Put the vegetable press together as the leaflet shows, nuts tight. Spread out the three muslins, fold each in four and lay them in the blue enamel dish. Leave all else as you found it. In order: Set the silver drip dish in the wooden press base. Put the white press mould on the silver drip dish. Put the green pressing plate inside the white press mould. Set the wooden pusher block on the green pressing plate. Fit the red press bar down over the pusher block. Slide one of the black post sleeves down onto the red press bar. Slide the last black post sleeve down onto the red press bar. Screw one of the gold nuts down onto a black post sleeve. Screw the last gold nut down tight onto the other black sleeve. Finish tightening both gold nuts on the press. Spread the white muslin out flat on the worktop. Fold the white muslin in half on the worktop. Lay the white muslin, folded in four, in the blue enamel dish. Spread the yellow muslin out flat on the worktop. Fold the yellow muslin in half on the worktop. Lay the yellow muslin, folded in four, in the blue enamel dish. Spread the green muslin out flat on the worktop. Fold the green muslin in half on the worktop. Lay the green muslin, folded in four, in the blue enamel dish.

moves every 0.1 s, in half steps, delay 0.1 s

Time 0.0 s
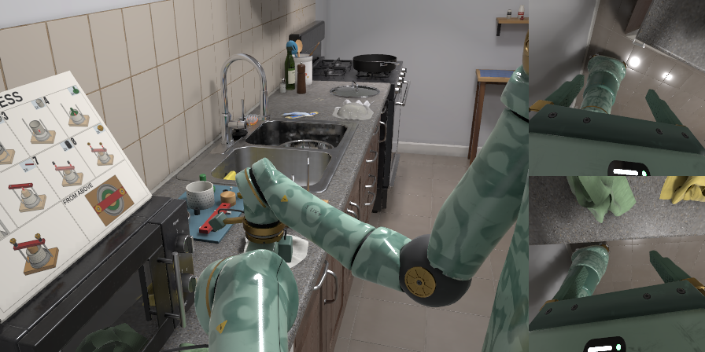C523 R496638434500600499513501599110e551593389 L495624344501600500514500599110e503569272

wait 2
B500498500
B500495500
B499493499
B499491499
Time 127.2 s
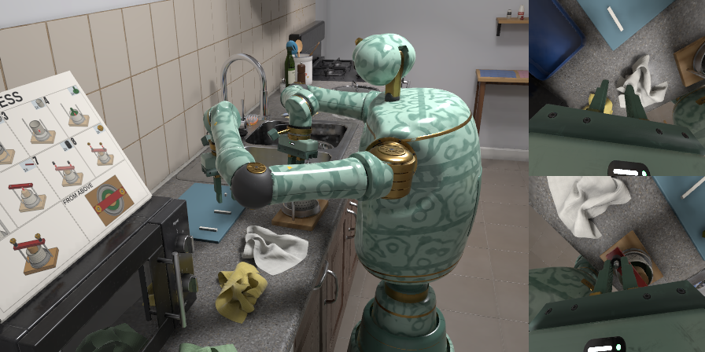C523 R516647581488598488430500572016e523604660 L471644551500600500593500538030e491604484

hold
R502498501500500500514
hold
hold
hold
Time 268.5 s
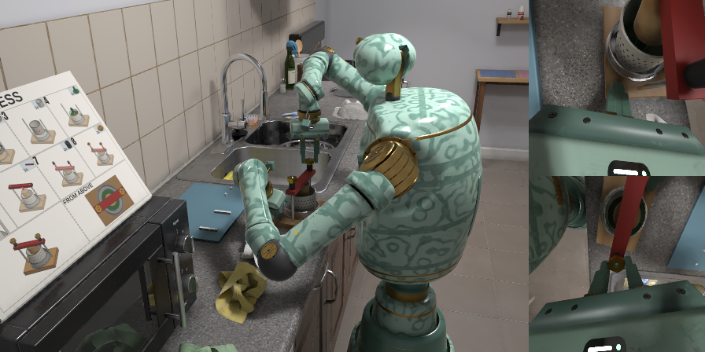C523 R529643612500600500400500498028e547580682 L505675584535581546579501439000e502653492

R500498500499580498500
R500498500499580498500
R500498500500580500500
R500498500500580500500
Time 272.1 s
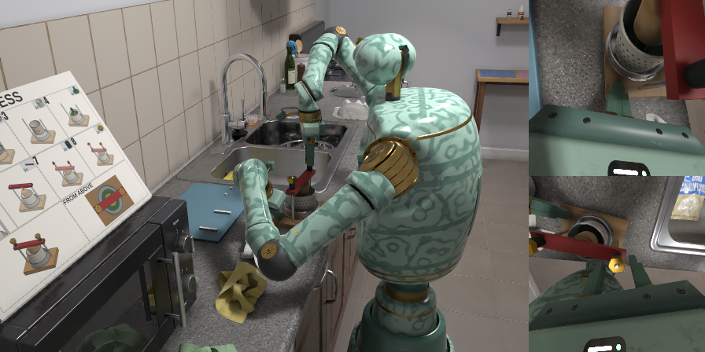C523 R529643612500600499486501599043e554562675 L505675584535581546579500439000e502653492

R500502500500380500500
R500502500501378502500
R500500500501378502500
R498500501500378500500
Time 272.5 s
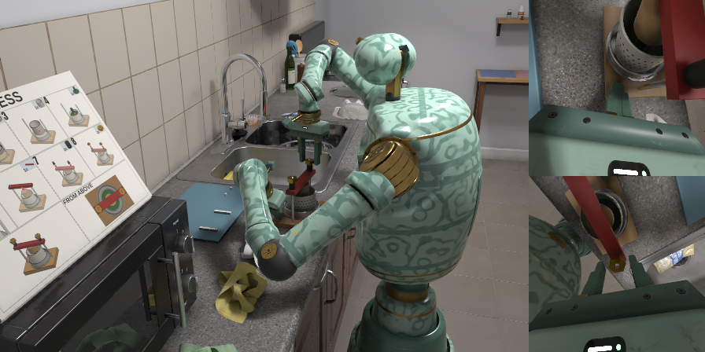C523 R529643612500600500414500551043e549573680 L505675584535581546579500439000e502653492

R498500501500398500500
R500500500500442500500
hold
hold
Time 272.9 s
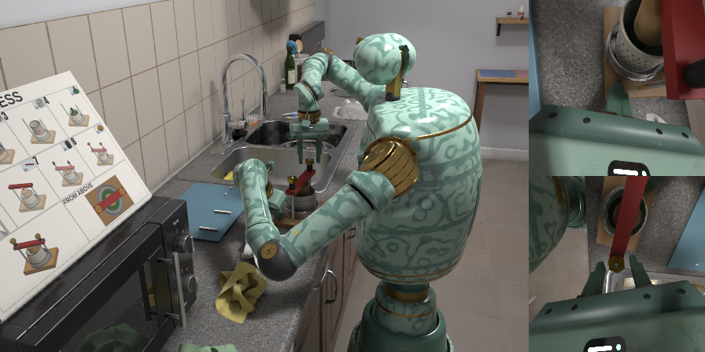C523 R529643612501600500400501494043e546581682 L505675584535581546579501439000e502653492

hold
R501500502
hold
R500500500
hold
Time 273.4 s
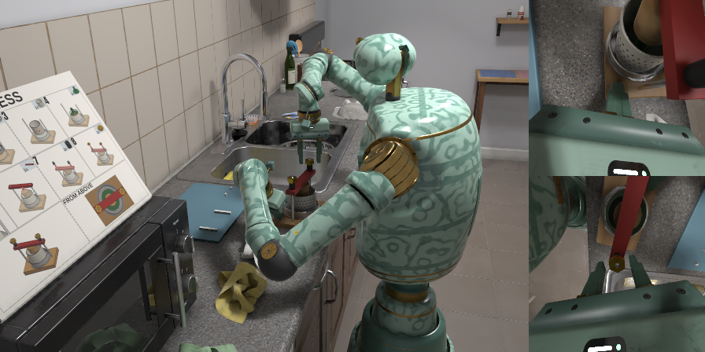C523 R529643612501600500400501495043e546581682 L505675584535581546579501439000e502653492

R500500500500500500496
hold
R500500500500500500496
hold
R500500500500500500496
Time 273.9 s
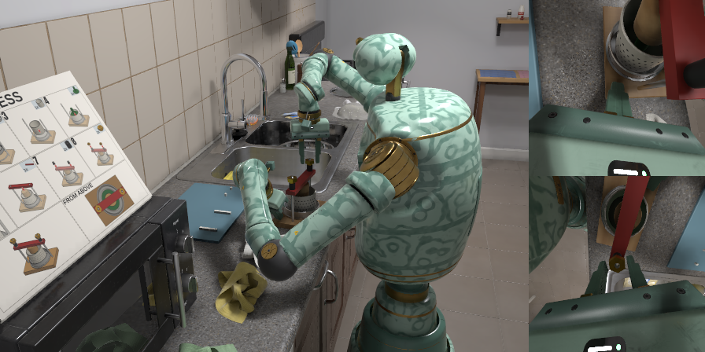C523 R529643612500600500400500495035e546581682 L505675584535581546579501439000e502653492

hold
R500500500500500500496
hold
R500500500500500500496
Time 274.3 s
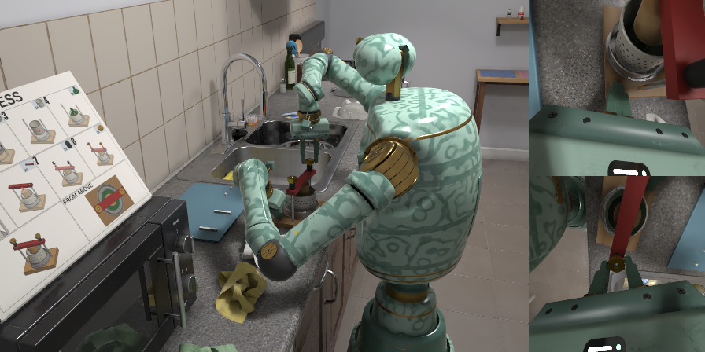C523 R529643612500600500400500495028e546581682 L505675584535581546579500439000e502653492

hold
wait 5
R500500500500512500500
R500500500500542500500
R500500500500568500500
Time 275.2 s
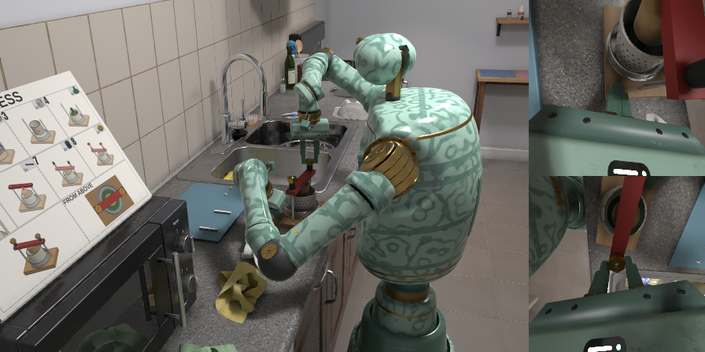C523 R529643612500600500400500502028e546581682 L505675584535581546579501439000e502653492

R500500500499580498500
R500498500499582498500
R499498498499580498500
R499498498500580500500
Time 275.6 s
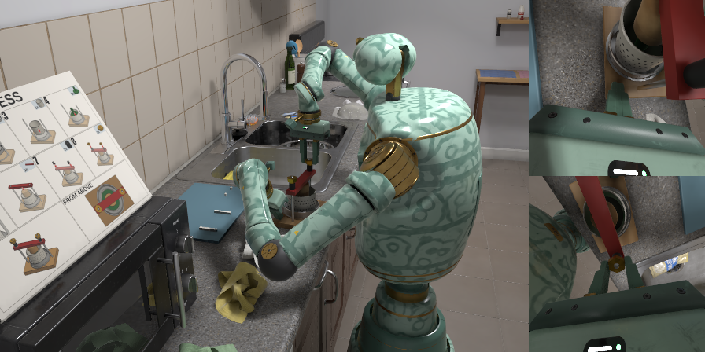C523 R529644612500600500422501562028e550573680 L505675584535581546579501439000e502653492

R499498498500582500500
R499498498499582498500
R499498498499580498500
R499498498499580498500
